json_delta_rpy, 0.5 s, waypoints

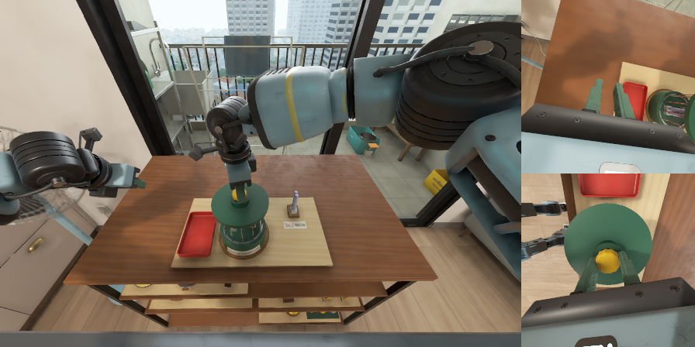R 456 57 222, -1 -1 -100, 97 26 -1, 35. L 473 337 237, 57 1 -82, 0 -100 -1, 20. Base. Camera 124 0 589, 75 0 -67, 0 -100 0

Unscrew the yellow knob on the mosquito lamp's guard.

{"right": {"position": {"x": -0.5, "y": 0.3, "z": 1.1}, "rotation": {"roll": 0.7, "pitch": -0.3, "yaw": 60.7}, "grip": 0.00}, "left": {"position": {"x": 0.0, "y": 0.1, "z": 0.0}}}
